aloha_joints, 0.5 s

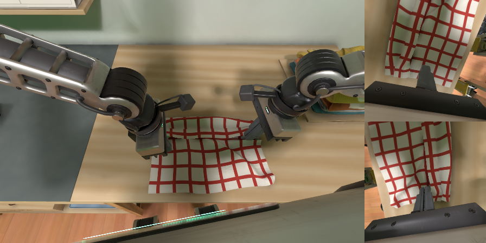R joints 88 75 -113 136 -103 61 -24, 289 -222 847, 2 22 -97, 100 -8 1, 1. L joints 97 18 -118 121 -100 51 10, 293 -5 846, -2 -23 -97, -100 8 0, 0. Torso joints 396. Base. Head -10 58. Camera 108 -12 1255, 52 -9 -85, -17 -98 0
[1.694, 0.320, -2.062, 2.116, -1.750, 0.893, 0.169, 0.00, 1.542, 1.309, -1.976, 2.367, -1.806, 1.069, -0.421, 0.01, 0.396, 0.000, 0.000, 0.000, -0.175, 1.013]

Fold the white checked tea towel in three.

[1.759, 0.238, -2.062, 2.086, -1.641, 1.037, 0.116, 0.35, 1.579, 1.280, -1.966, 2.438, -1.851, 1.265, -0.275, 0.35, 0.396, 0.000, 0.000, 0.000, -0.174, 1.012]
